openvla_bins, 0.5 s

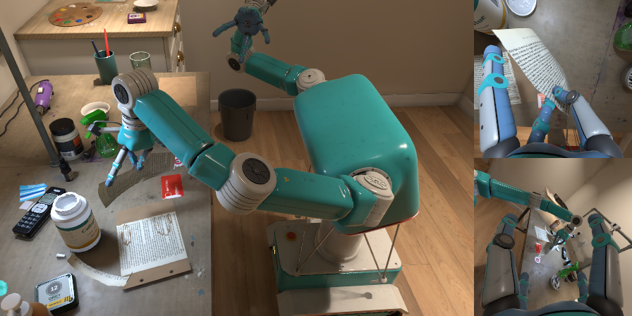R 12 -332 954, -25 73 -63, -97 -19 17, 126, tips 0 -73 123, 72 0 123, 0 72 123, -72 0 123. L -237 15 836, -16 72 67, -83 -47 30, 0, tips 0 8 126, 89 0 114, 0 -3 127, -90 0 114. Camera 1406, 0 -76 -66

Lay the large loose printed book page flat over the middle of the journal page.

128 128 128 128 128 128 255 128 128 128 128 128 128 128 128 128 128 128 128 132 115 113 133 110 118 0 128 128 128 122 128 131 128 128 128 133 128 131
